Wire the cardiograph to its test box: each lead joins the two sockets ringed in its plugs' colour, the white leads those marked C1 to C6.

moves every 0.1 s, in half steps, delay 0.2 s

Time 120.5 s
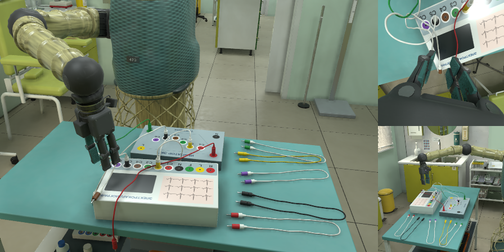C528 R442621432505600506581500441036e370557526

R495510491492478503500
R497506497495486502500
hold
R501498498
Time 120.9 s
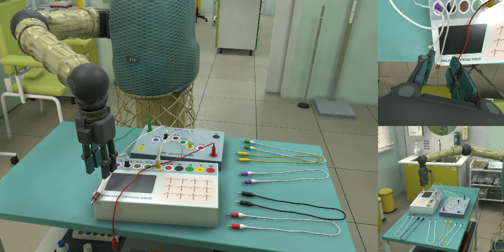C528 R441624429500600501592500461036e370558526

hold
hold
R500510500500500500486
R498522499
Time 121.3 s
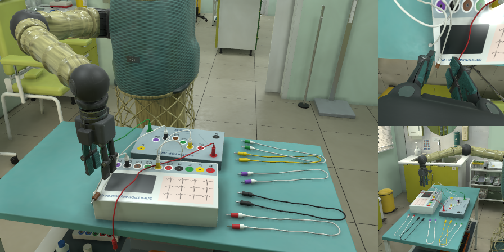C528 R441624429500600500593500462036e370558526

R499532497
R499538497
R501538498500498500500
R501532498
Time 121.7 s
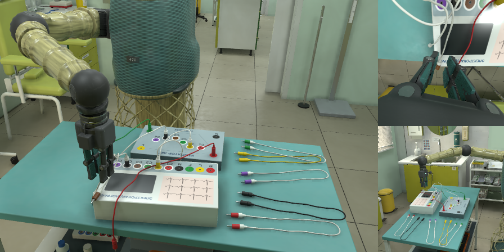C528 R441629429500600500593500462022e370561525

R500526500
R499526502
R500524500
R500520500
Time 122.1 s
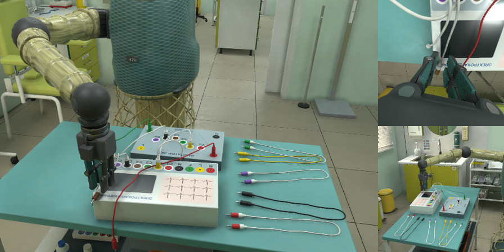C528 R441636428500600500593500463022e370565525

hold
hold
R500498500498500499478
hold
